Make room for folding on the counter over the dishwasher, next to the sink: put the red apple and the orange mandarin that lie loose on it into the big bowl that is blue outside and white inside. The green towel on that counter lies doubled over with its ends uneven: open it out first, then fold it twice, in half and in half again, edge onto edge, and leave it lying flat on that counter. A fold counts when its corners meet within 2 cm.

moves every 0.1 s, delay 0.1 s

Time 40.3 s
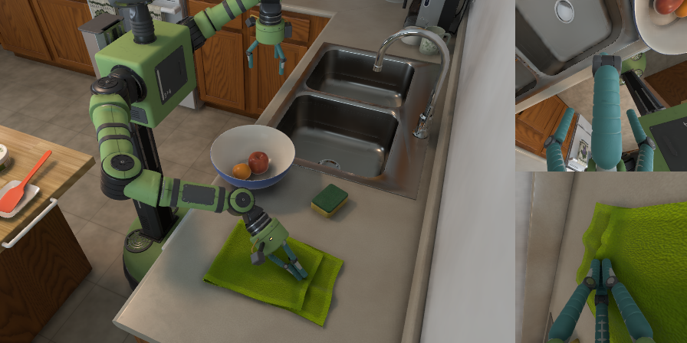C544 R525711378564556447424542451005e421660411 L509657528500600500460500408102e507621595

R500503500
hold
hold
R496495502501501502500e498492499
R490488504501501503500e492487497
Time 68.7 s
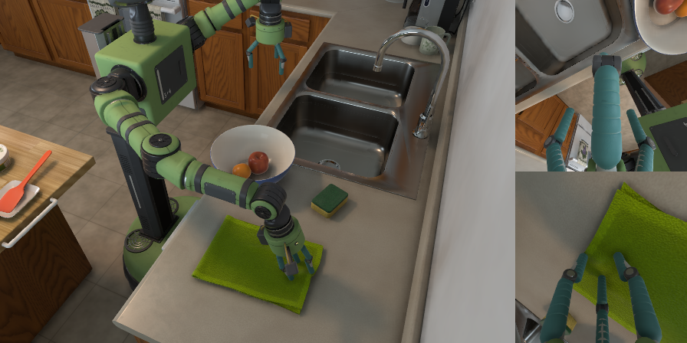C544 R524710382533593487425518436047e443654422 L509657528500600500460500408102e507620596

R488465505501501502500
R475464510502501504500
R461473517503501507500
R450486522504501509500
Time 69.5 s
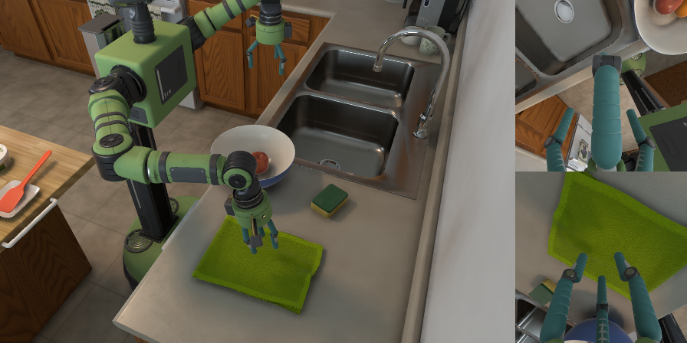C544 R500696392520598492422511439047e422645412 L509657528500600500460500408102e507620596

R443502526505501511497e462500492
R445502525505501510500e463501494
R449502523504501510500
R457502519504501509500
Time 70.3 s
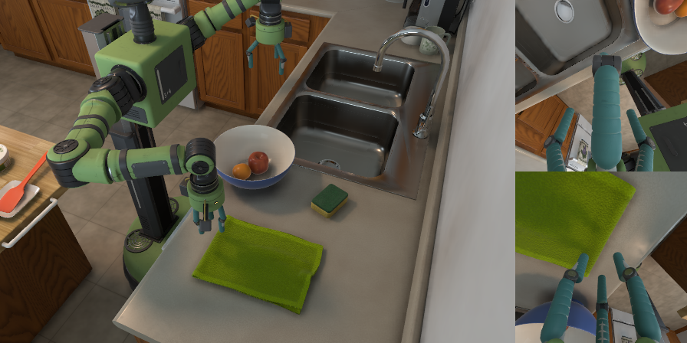C544 R469697406501600499419500441044e399646408 L509657528500600500460500408102e507620596

R500500500
hold
hold
R500505498
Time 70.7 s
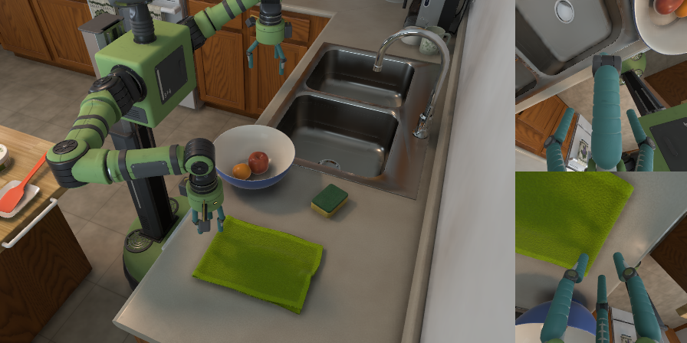C544 R469697406500600500419500441044e399646408 L509657528500600500460500408102e507620596

R500512495500499500500
R500522492500498500500
R500530490500497500500
R500530492500497500500
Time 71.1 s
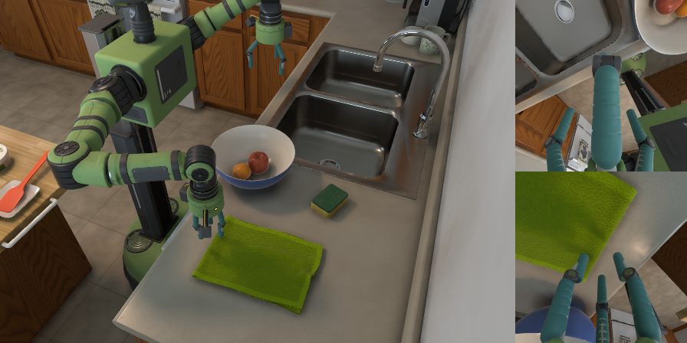C544 R469702404500600500420500440044e399647407 L509657528500600500460500408102e507620596

R500524495
R500518498
R499515499500499500500
R499511500
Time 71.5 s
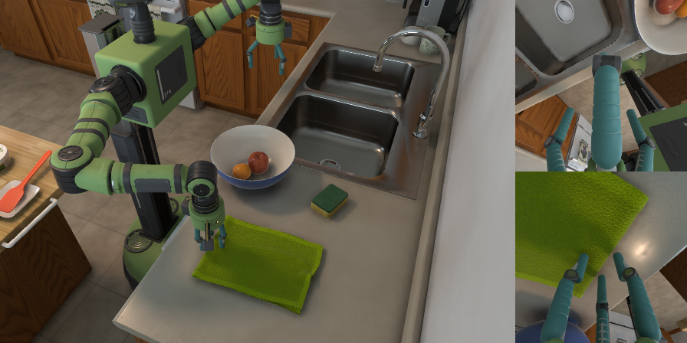C544 R469711402500600500422500438044e399650407 L509657528500600500460500408102e507620596

R500506500
hold
R500503500500500500489
hold
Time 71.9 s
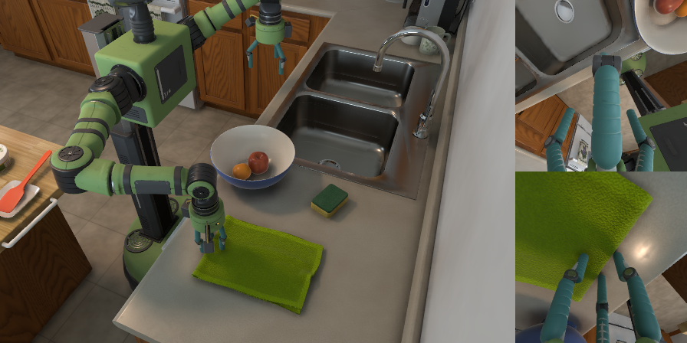C544 R469712402501600500422500438044e399650407 L509657529501600500460500408102e507620596

hold
hold
R498503500501500502490
hold
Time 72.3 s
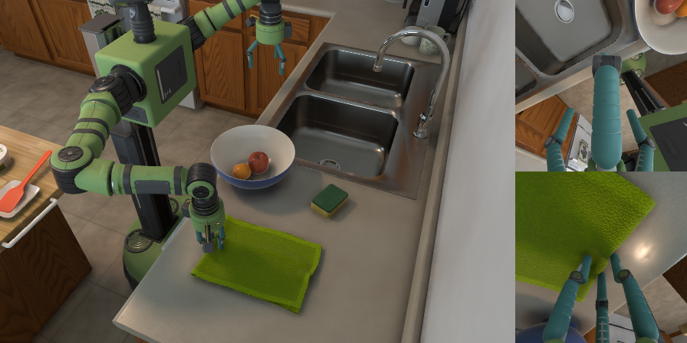C544 R469712402501600499422501437031e399651407 L509657529500600500460500408102e507620596

R499503500501500501497
R499503500500500501500
hold
hold
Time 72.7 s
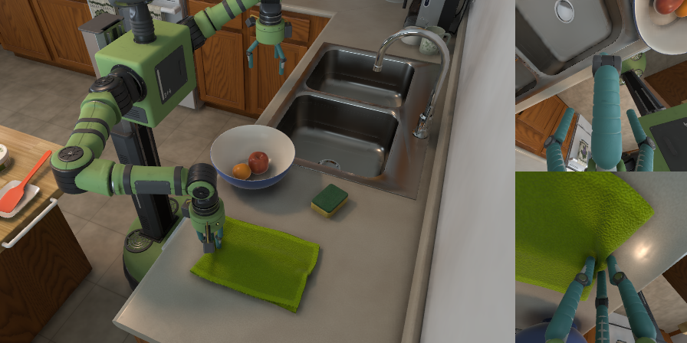C544 R469712402501600500422501437023e399651407 L509657529500600500460500408102e507620596

R499503500500500501490
hold
R499503500501500501496
hold
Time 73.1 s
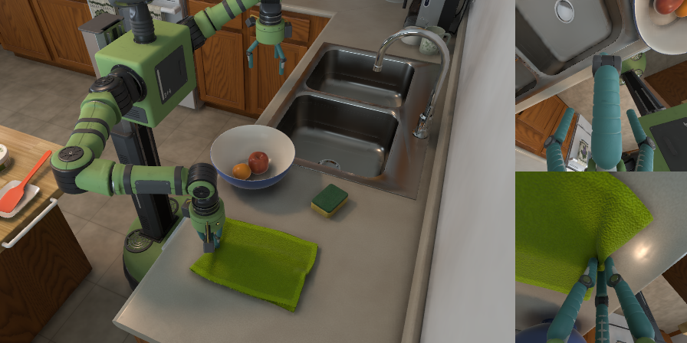C544 R469712402501600499422500437013e399651407 L509657529500600500460500408102e507620596

hold
hold
R499503500500500501494
R499504500500500501494
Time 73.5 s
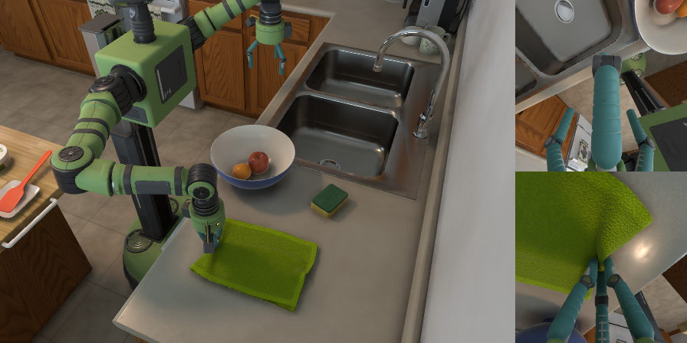C544 R469712402501600500422501437010e399651407 L509657529500600500460500408102e507620596

R499504500500500501495
R499504500500500500495
hold
hold
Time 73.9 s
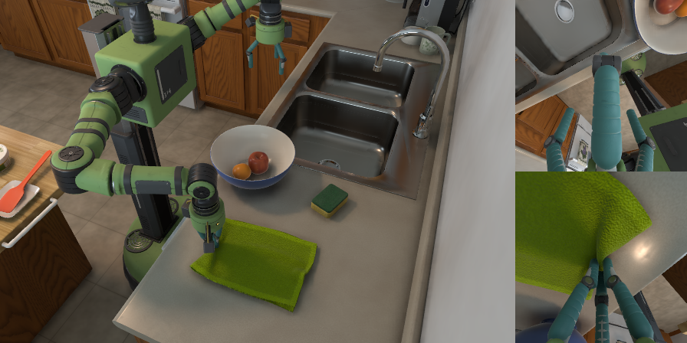C544 R469712402501600500422500437009e399651407 L509657529500600500460500408102e507620596

R499503499
R501495499
R503486498500500500500
R510472496499500499500
R517462494498500498500e513484502
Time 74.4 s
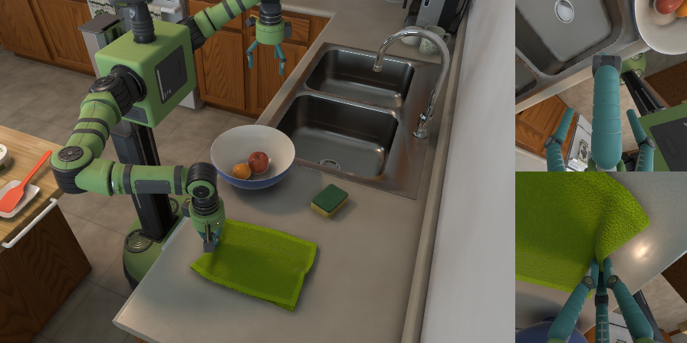C544 R469711402501600500422501437008e399650407 L509657528500600500460500408102e507620596

R527459491498500497500e523482503
R533463488498500497500
R540471486498500497500
R545479484498500497500
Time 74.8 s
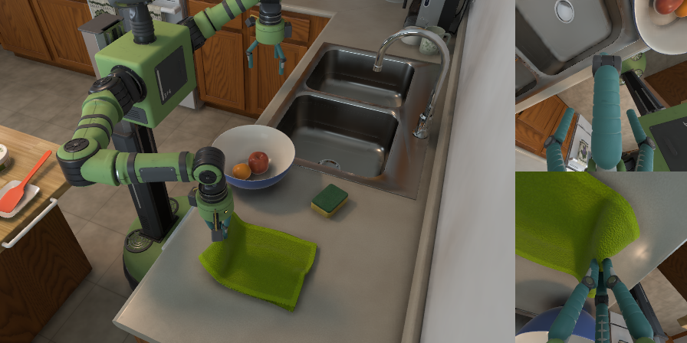C544 R477697399504600498422502438008e406645408 L509657529500600500460500408102e507621595

R548489482498500497500
R549497482498500497500
R548507482497500497500
R546515483497500496500
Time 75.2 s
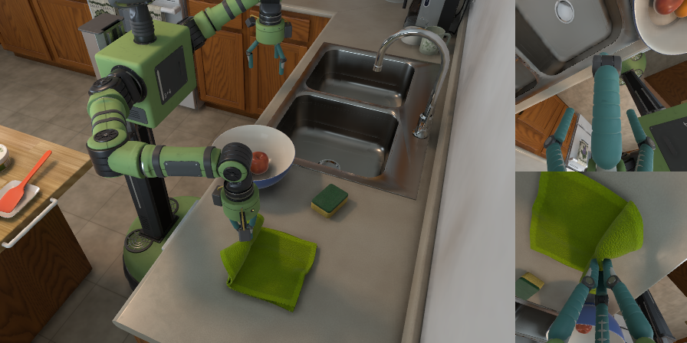C544 R494692393507600497422503437008e422642412 L509657528501600500460500408102e507620595

R540522485
R533525487498500497500
R524523490498500497500
R517519493
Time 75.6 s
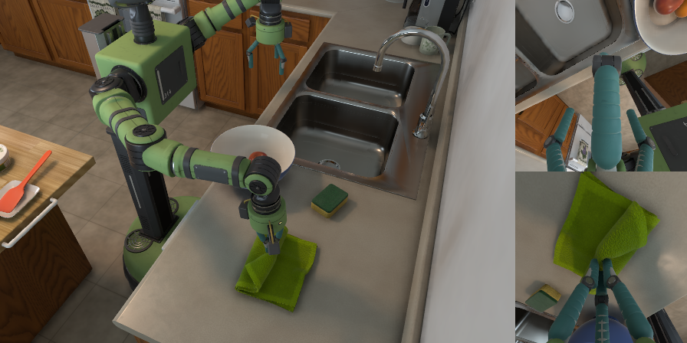C544 R508698388510599495422504437008e439646420 L509657528501600500460500408102e507620595

R509512496
R504506498
hold
hold
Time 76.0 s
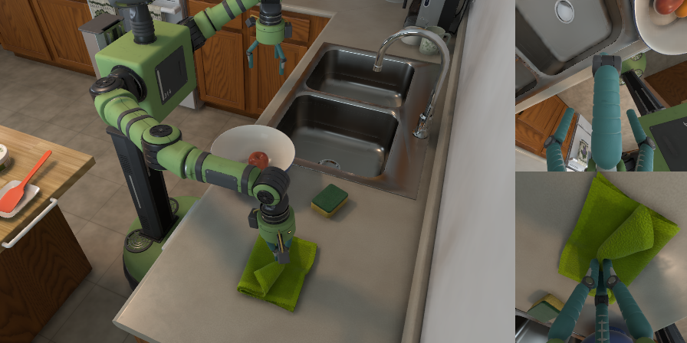C544 R513703386512599493422505437008e445649424 L509657528500600500460500408102e507620595

hold
R504497496498500497500
R508493492496500495500
R510490488495500494500
R510490489495500494500
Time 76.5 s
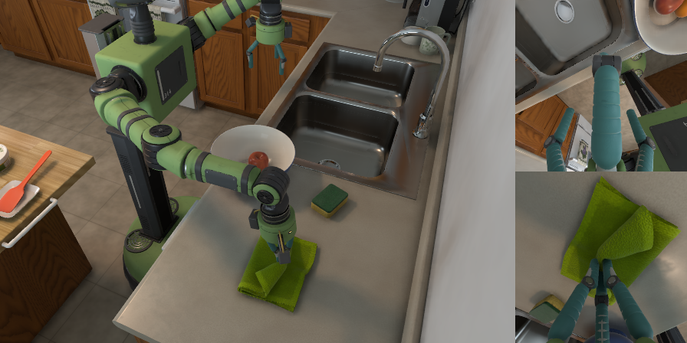C544 R514702385514599491422506437008e444648423 L509657528500600500460500408102e507621595

R507493493496500496500
hold
hold
R500500499
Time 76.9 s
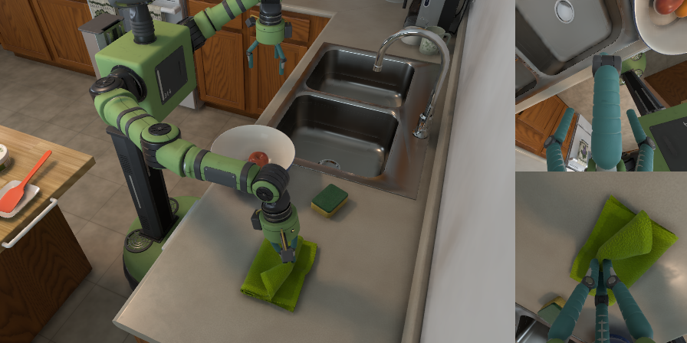C544 R517700382519597487423507437008e444648423 L509657528500600500460500408102e507621595

hold
hold
hold
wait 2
R501499500500500500510
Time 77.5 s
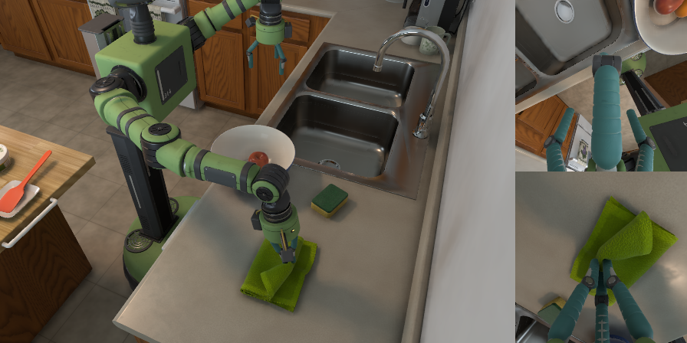C544 R517700382519597487423507437008e444648423 L509657528500600500460500408102e507621595

R502497499500500500533
R504495498
R505492498
R502487500
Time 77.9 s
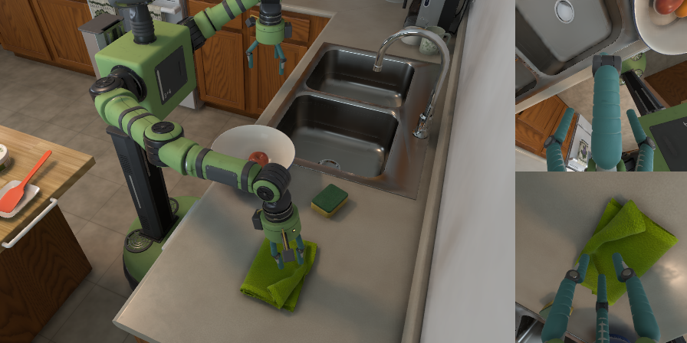C544 R518698382519597487423507437041e446647425 L509657528500600500460500408102e507621595

R496481503500501499500
R485471508501504500500
R473465512503507502504
R461466518504512504500
